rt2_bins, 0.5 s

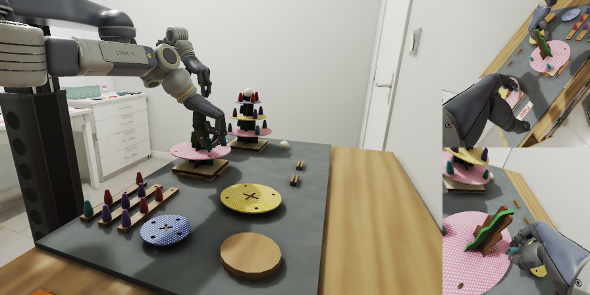R 513 42 120, -1 -1 -100, 84 55 -1, 11, tips 15 33 125, 24 58 126, 7 58 126, -9 40 64, -22 40 57. L 333 309 219, 0 0 -100, -94 33 0, 81, tips 15 1 124, 23 -95 125, 6 -95 125, -10 -41 66, -22 -39 59. Base. Camera 822 -595 326, -38 88 -30, 92 39 0

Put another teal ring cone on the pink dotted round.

0 128 128 118 128 128 128 255 128 129 127 128 128 128 128 128 128 128 128 128 128 128 128 128 128 128 128 128 128 40 128 128 128 128 128 128 128 128 128 128 128 128 128 128 128 128 128 128
